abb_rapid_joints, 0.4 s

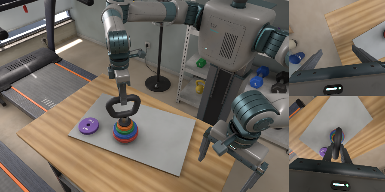R joints 102 21 -93 79 -80 93 87, 686 -97 1102, 0 0 -100, 50 87 0, 27. L joints 104 45 -94 79 -82 97 -145, 687 356 1117, 0 0 -100, 0 -100 0, 128. Torso joints 742. Base. Camera 1069 415 1698, -52 -52 -67, -72 70 1
T_ROB_R: MoveAbsJ [101.5,21.2,-92.7,78.8,-79.9,93.5,87.5], vmax, fine, tool0;
T_ROB_R: g_MoveTo 27.5;
T_ROB_L: MoveAbsJ [103.5,44.8,-93.8,79.3,-81.8,97.3,-145.2], vmax, fine, tool0;
T_ROB_L: g_MoveTo 128.0;
Set_torso [742.1];
Set_base [0.0,0.0,0.0];

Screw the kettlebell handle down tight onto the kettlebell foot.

T_ROB_R: MoveAbsJ [101.5,21.2,-92.7,78.7,-79.8,93.6,87.5], vmax, fine, tool0;
T_ROB_R: g_MoveTo 69.6;
Set_base [0.0,0.1,0.0];
